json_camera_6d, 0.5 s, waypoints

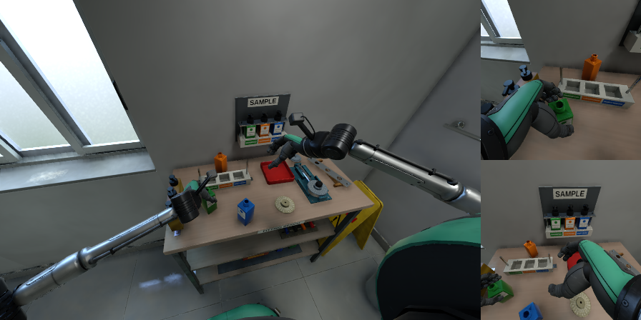R 105 -7 540, -58 55 60, 15 -65 75, 61, tips 15 8 124, 24 85 125, 6 85 125, -10 41 66, -22 39 60. L -125 132 622, 38 40 83, 68 49 -55, 64, tips 15 -7 125, 21 -86 125, 4 -86 126, -13 -87 121, -27 -86 109. Base. Camera 600, 1 -76 -65
{"right": {"position": [0.105, -0.007, 0.540], "rotation": [-0.800, -0.525, -0.291, 0.152, -0.645, 0.749], "gripper": 0.061, "thumb": [0.015, 0.008, 0.124], "index": [0.024, 0.085, 0.125], "middle": [0.006, 0.085, 0.125], "ring": [-0.010, 0.041, 0.066], "little": [-0.022, 0.039, 0.060]}, "left": {"position": [-0.125, 0.132, 0.622], "rotation": [0.621, -0.779, 0.085, 0.683, 0.485, -0.546], "gripper": 0.064, "thumb": [0.015, -0.007, 0.125], "index": [0.021, -0.086, 0.125], "middle": [0.004, -0.086, 0.126], "ring": [-0.013, -0.087, 0.121], "little": [-0.027, -0.086, 0.109]}, "base": [0.000, 0.000, 0.000]}

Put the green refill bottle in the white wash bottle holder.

{"right": {"position": [0.105, -0.007, 0.540], "rotation": [-0.800, -0.525, -0.291, 0.152, -0.645, 0.749], "gripper": 0.061, "thumb": [0.015, 0.008, 0.124], "index": [0.024, 0.085, 0.125], "middle": [0.006, 0.084, 0.125], "ring": [-0.010, 0.041, 0.066], "little": [-0.021, 0.039, 0.060]}, "left": {"position": [-0.126, 0.131, 0.621], "rotation": [0.621, -0.779, 0.085, 0.684, 0.485, -0.545], "gripper": 0.057, "thumb": [0.015, -0.012, 0.125], "index": [0.021, -0.080, 0.125], "middle": [0.004, -0.080, 0.126], "ring": [-0.013, -0.081, 0.121], "little": [-0.027, -0.080, 0.109]}, "base": [0.000, 0.000, 0.000]}
